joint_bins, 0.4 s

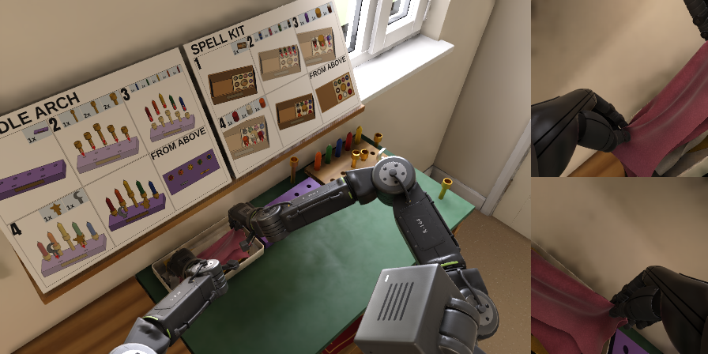R joints 107 29 -120 97 43 -55 94, 640 -96 128, 27 0 -96, 96 0 27, 0, tips 13 39 105, 19 44 106, 3 41 106, -10 33 100, -23 39 91. L joints 108 28 -121 102 42 -57 98, 619 81 123, 27 0 -96, -96 1 -27, 0, tips 13 -36 104, 17 -49 106, 4 -47 105, -11 -42 102, -23 -44 92. Torso joints 651. Base. Camera 28 327 1091, 52 -46 -72, -66 -75 0

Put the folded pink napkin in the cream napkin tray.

125 131 128 136 123 125 133 2 128 128 128 128 128 128 128 128 128 128 128 128 128 128 128 123 126 128 122 126 131 127 0 128 128 128 128 128 128 128 128 128 128 128 128 128 128 128 128 128 128 128
